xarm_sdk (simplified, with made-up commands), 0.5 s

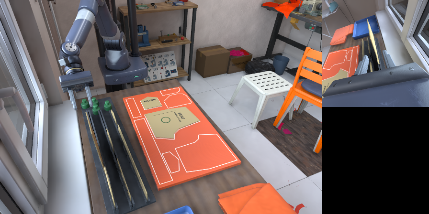R 706 -250 965, 85 3 -53, 3 -100 0, 44. Base. Camera 1413 -226 1450, -74 29 -61, 36 93 0
arm.set_servo_cartesian([706.0, -250.0, 965.2, -179.9, -57.9, 1.7])
arm.set_gripper_position(337)
base.move(0.0, 0.0, 0.0)

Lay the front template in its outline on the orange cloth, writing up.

arm.set_servo_cartesian([731.5, -235.8, 939.9, -180.1, -60.4, 2.1])
base.move(0.0, 0.1, 0.0)
